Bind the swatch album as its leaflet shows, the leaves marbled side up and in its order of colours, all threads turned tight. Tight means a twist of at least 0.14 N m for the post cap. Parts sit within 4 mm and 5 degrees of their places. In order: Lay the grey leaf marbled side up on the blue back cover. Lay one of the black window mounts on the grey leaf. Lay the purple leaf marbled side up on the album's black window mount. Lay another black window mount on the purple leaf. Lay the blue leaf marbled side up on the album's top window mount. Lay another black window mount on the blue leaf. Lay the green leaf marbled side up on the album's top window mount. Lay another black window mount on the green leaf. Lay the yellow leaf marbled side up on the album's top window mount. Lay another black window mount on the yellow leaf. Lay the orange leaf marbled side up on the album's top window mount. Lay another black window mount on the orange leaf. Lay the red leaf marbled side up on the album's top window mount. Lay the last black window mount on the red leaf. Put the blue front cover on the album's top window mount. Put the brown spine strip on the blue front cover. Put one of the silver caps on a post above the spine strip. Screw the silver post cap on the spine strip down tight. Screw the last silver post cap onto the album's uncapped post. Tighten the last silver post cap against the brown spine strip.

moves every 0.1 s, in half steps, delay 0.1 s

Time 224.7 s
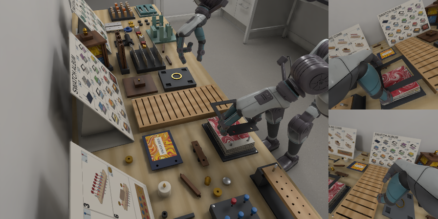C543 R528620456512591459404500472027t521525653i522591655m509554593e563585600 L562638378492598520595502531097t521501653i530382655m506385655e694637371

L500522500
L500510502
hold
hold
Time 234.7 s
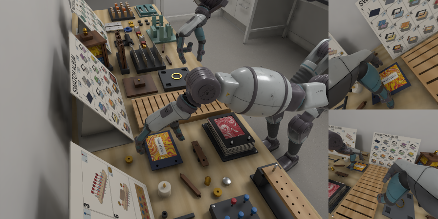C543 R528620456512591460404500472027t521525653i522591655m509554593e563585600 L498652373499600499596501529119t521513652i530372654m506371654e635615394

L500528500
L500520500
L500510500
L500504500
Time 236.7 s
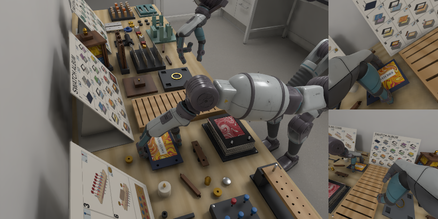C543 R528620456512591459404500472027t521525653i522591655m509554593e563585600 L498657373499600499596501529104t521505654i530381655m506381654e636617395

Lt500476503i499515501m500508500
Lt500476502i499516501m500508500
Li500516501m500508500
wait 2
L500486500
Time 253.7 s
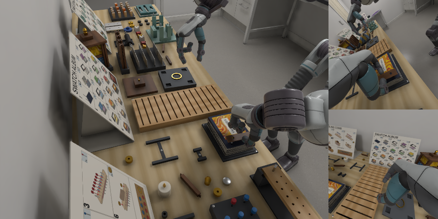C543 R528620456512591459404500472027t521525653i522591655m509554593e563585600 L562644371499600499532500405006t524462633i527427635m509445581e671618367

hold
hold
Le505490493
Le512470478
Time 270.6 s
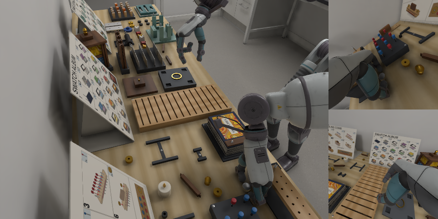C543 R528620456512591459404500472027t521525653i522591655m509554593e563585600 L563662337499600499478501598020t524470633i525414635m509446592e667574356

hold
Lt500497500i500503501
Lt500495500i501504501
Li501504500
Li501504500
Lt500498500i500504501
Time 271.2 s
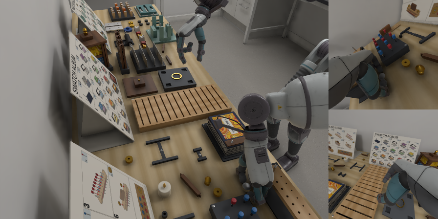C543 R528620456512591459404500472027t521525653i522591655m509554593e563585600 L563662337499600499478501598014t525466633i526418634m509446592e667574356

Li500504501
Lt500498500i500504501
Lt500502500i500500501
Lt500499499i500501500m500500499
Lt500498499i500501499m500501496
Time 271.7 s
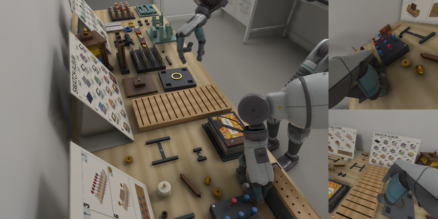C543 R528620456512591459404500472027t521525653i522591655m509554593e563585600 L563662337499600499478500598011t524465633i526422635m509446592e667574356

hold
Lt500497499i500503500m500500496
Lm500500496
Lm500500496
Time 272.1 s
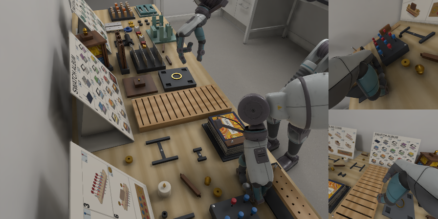C543 R528620456512591459404500472027t521525653i522591655m509554593e563585600 L563662337499600499478500598009t524464633i526423634m509446587e667574355

Lm500500496
R505506487498500500500 L500496500e500490500
R518514463494500499500 L500484500t500497499m500499497
R529522436491500496500 L500458500
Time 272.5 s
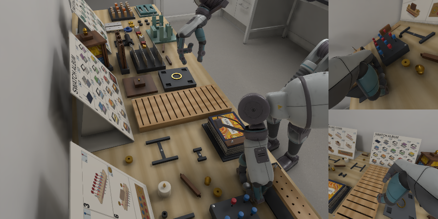C543 R530621452512590458404500472027t521525653i522591655m509554593e562587598 L563661337499600499478500598009t524464633i526423635m509446583e667572355

R539530418487500495500e489536443 L502428500i500504499m500499498
R542532408484500497500e490540437 L500404502500504500500
R545534407482500497500e495546434 L501400506500512500500e520450490
R545532407482500497500e499550433 L498416512500520500500e522456490
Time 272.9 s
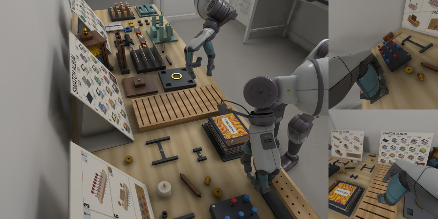C543 R539627432516584448404501472027t521525653i522591655m509554593e560596584 L563642338499600499482501598009t524464633i526423636m509445581e671564353

R544534409484500497500e502552429 L495450515500530498500e524472490
R543536406484500497500e506556428 L495482515500536498500e527488489
R543536405483500495500e510556427 L495498515500536500500e529494489
R542534408483502495500e516556430 L495500515502536500500
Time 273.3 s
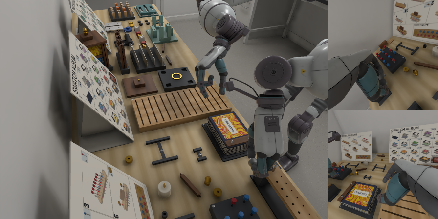C543 R549635411519577439404501472027t521525653i522591655m509554593e561607568 L562636341499600499507501600009t524464633i526423636m509445581e676560351

R539534418484502497500e519554434 L497500518502536500500
R530534439488500500500e517546452 L496498520500536500500
R516536469e515534476 L496500520500536500500
R504532491e511524496 L495500517502538500500
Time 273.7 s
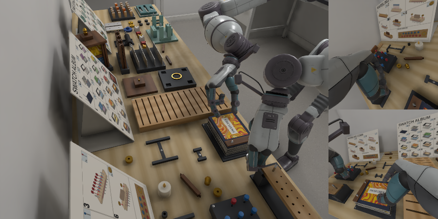C543 R556642398520572433404500472027t521525653i522591655m509554593e565616557 L561636345500600499534501594009t524464633i526423636m509445581e682559349

R500526500498502500500e509516504 L495500517502538502500
R500520502 L497500518502536502500
R500510502500500500500 L495500517502536500500
L495504515502536500500
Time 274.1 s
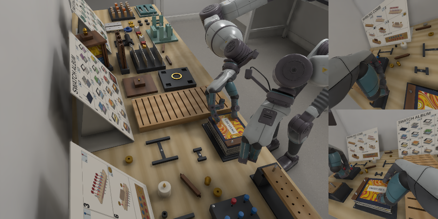C543 R556645398520571432404500472027t523526653i522591655m509554593e566618558 L560635350500600499562501579009t524464633i526423636m509445581e687559347

L495504517502536500500
Rt497499500i499499500 L495502517500536500500
L495500515500536502500e517500495
L495502515502536502500e519496496
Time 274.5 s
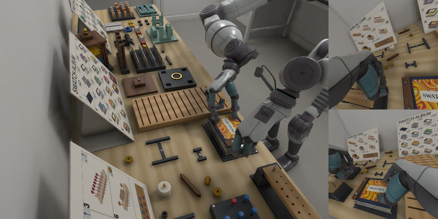C543 R556645398520571432404500472027t523525653i522591655m509554592e566618558 L559635353500600499579501561009t524464633i526423636m509445581e691560346

Rt496500500 L495502517502536500500t501497500i501504498
L493500517502536500500
R498510500 L495502515502538500500
L495500515502538500500
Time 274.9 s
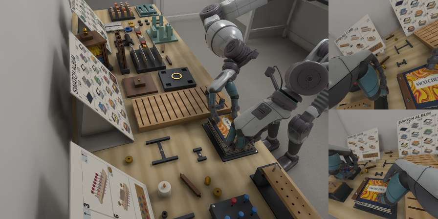C543 R556645398520571432404500472027t523525653i522591655m509554592e566618558 L558635357499600499593501537009t525464634i527423635m509445581e694560346

Rt495500500 L495502515502536500500
L493502515502536500500
L493502515502536500500e494500501
L493512515500534500500e489500502
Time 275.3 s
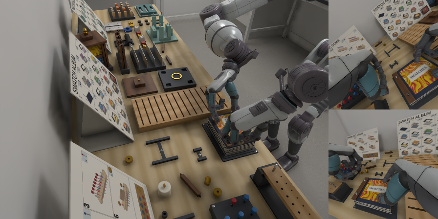C543 R556645398520571432404500472027t522525653i522591655m509554592e566618558 L557636361499600499600501510009t525464634i527423635m509445581e694561346

Rt495500500 L495526513500528500500
L496534507502520498500
Rt494500500 L497534504
Ri499500499 L498524502
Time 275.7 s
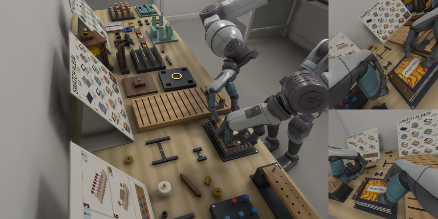C543 R556645398520571432404500472027t522525654i522591655m509554592e566618558 L556642363500600499600500494009t525464634i527423635m509445581e692563346

L498512500
Rt494500499
hold
Rt493499499i500500501
hold
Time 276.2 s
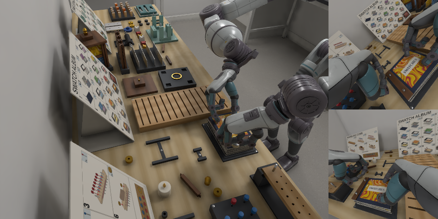C543 R556645398520571432404501472026t522525653i522590655m509554592e566618558 L556643363499600500600501494009t525464634i527423635m509445581e692564346

Rt497503499i500499500
Rt499507499i500495499m500500497 L499502506
Rt499506499m500499496 L498502522
Rt499504500i500497500m500500496 L497502528
Rt499501500i500499500m500500496 L495502524500502500500
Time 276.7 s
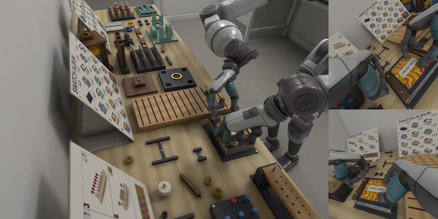C543 R556645398520571432404500472021t523529653i522587654m509553589e566618558 L556643367499600500600501495009t525464634i527423635m509445581e691564346

Rt499499500i500501500 L497502514
Rt498499500m500501499 L497506506
Rt498498500i499502500m500501501 L498508500
Rm500500502 L500510498
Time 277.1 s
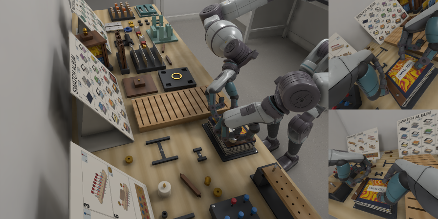C543 R556645398520571432404500472022t524529653i523587654m509555587e566618558 L555644369499600500600501494009t525464634i527423635m509445581e690565347

Rm500500502 L500508498
Rm500500502
Rm500500502
Rt498498501
Rm500500502
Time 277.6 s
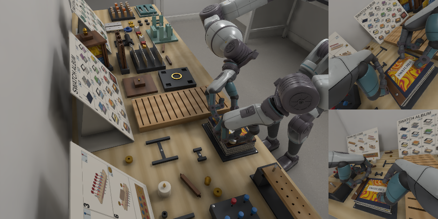C543 R556645398520571432404500472022t524529653i522587654m509554590e566618558 L555645369499600500600501494009t525464634i527423635m509445581e691565346

hold
Rt498497500 L498502500
Ri500502501 L498504500
L500506500
R500508500
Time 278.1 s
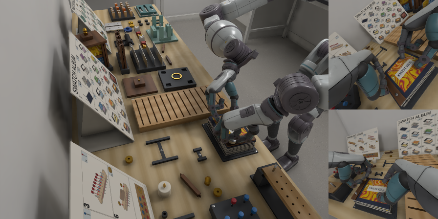C543 R555645398520571432404500472022t524528653i523587654m509554591e566618558 L555646369499600500600501494009t525464634i527423635m509445581e690565347

Ri499503500
hold
hold
L498502500
L498504500500504500500e500496500
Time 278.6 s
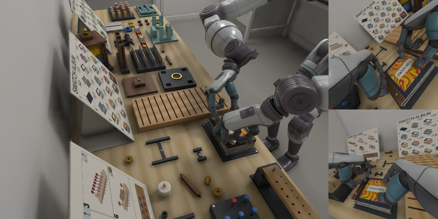C543 R556645398520571432404500472022t524528653i523588654m509554591e566618558 L555646369499600500600501494010t525464634i527423635m509445581e690566347

L498506500500522500500e496502501
L498504500500544500500
L496504501500554500500e489542504
L496504501500560500500e480568508
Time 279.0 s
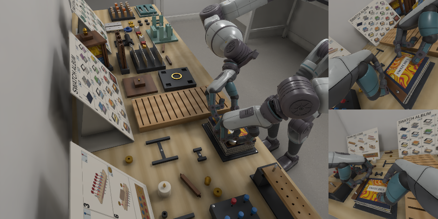C543 R556645398520571432404500472023t524528653i523588654m509554591e566618558 L555646369499600499594501467009t525464634i527424635m509445581e689569347

L496504501500566500500e471580515
L496504501500570498500e455580524
L497504504500578498500
L497502504500580498500
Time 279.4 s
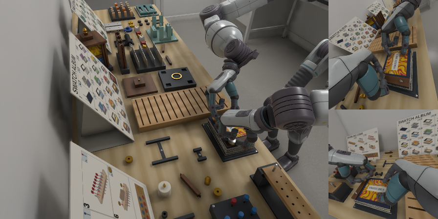C543 R556645398519571432404500472023t524528653i523588654m509554591e566618558 L555646369498600499570500429009t525464634i527424635m509445581e680584351

L497496504500554498500
L498490502
hold
L498496500t499494498
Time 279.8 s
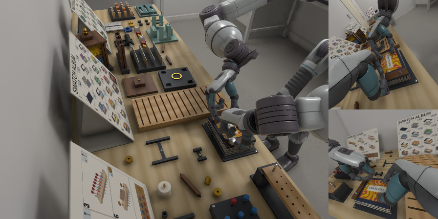C543 R556645398520571432404500472023t524528653i523588654m509554591e566618558 L555644370498600500545501411008t525464634i527425635m509445581e673585354

Lt499496499m500500501
L498502500500500498500
hold
hold
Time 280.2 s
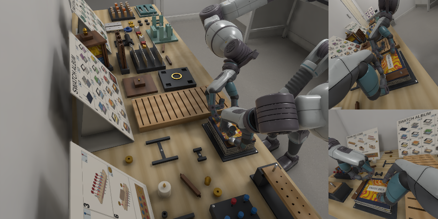C543 R556645398520571432404500472023t524528653i523588654m509554591e566618558 L555644369499600500545500411008t525463634i527425635m509445581e673585354

L500502500500492500500t500499500i500501500
L502500498500482500500t500501500i500499500
L507500495500474500500
L509500494500468500500t501502500i500499500
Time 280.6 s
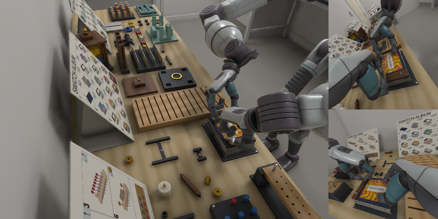C543 R556645398520571432404500472023t524528653i523588654m509554591e566618558 L555644369499600500553500415009t525464634i527424635m509445581e677585353

L512500492502466500500t500502500i500499500
L512500492502464500500t500504500i500498499
L512500490500464502500t499506500i499494498m500501503
L512498490500466502500t499508500i498491498m500501507
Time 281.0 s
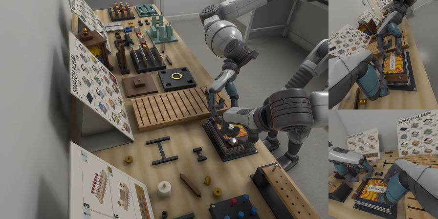C543 R556645398520571432404500472023t524528653i523588654m509554591e566618558 L557644369500600500573500431015t525467634i526418636m509445582e686584349

L510498490502468500500t499509502i498488498m500500508
L509500494502472500500t498510507i498488505m500500507e531486490
L505500497500482500500t497506506i498494507
L504498499500488502500t498503503m500500502
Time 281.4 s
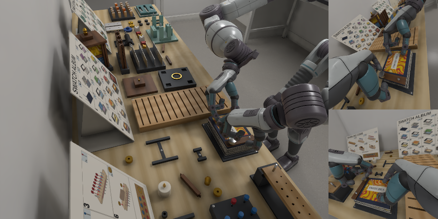C543 R556645398520571432404500472023t524528653i523588654m509554591e566618558 L559643367499600500586500449034t523479638i523403638m509446591e692582347

L511502504
L523504509m500499501
L527502507t501500500
L529502498i500502500
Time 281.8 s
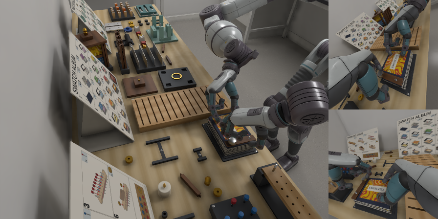C543 R556645398520571432404500472023t524528653i523588654m509554591e566618558 L563643369499600500588501452036t522480640i523402641m509446592e697581346

L525502487
L519504477500500498500i500504500
L510504469
L499506463i499504500
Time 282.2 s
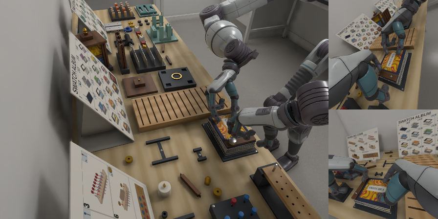C543 R556645398520571432404500472024t524527653i523590654m509554591e566619558 L567643367499600500587501451036t523480640i524402642m509445593e701581345

L487506463i498503500
L476506477e477496504
L469504490i499498501
L467504500i498495501
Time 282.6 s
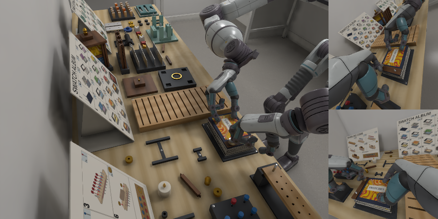C543 R556645398520571432404500472024t523527653i522590654m509554591e566618558 L565643361499600500588501452032t523480640i524410641m509445593e698581346

L471504513i498492502
L475504526i498489502
L485504534i497488502
L497508538i497488502
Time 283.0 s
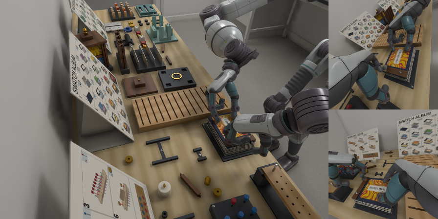C543 R556645398520571432404500472025t523527653i522589654m509554591e566618558 L560642362498600500588502453034t523480640i523407641m509445593e694582347

L510508533
L519502520i499499499
L525500509i500504499
L527502497i501505499
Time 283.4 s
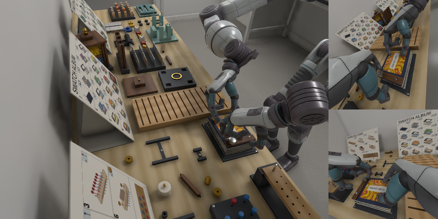C543 R556645398520571432404500472025t524526653i523589654m509554591e566618558 L563643369499600500588501452038t523480640i522398642m509445593e697582346

L525502489i501505499
L521504478i501506499e519492496
L510504467i500507499
L499504463i499506500
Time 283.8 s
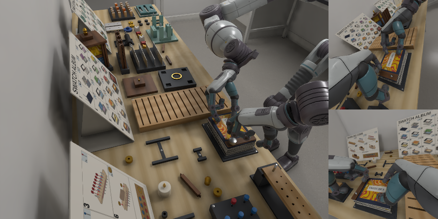C543 R556645398520571432404500472025t524526653i523589654m509554591e566618558 L568643367499600500587501451036t523480640i525401641m509445593e701581345

L485504462i498505500
L475504471i497501500
L471506490i498498500
L469504500i498495501
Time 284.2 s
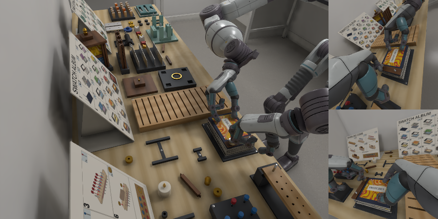C543 R556645398520571432404500472026t523526653i522590654m509554591e566618558 L565643360499600500588501452032t523480640i524410640m509445593e698582346

L471502513i498493501
L473502523i497490502
L482504521i497488502
Li497489502
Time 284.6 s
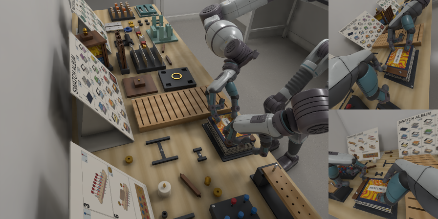C543 R556645398520571432404500472026t523526653i522590654m509554591e566618558 L560643362499600500588501453035t523480640i523404641m509445593e693582347

Li498493501
Li498498500
Li500503500
Li501505499
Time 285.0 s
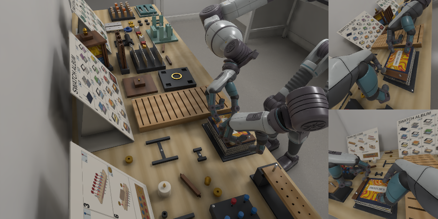C543 R556645398520571432404500472026t524526653i523590654m509554591e566618558 L560644363499600500588501452037t523480640i522399642m509445593e693582347

Li501505499
L498500498i501504499
Li500504499
Li500504500
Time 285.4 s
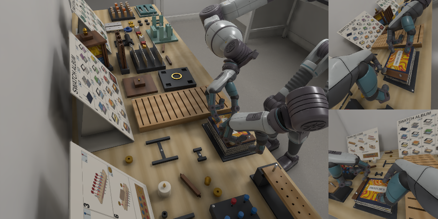C543 R556645398520571432404500472026t524526653i523589654m509554591e566618558 L559643363499600500588501452035t523480640i523403641m509445593e693582347

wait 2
L502502513
L506504524
L513504525
L520506520i500503500e517492495
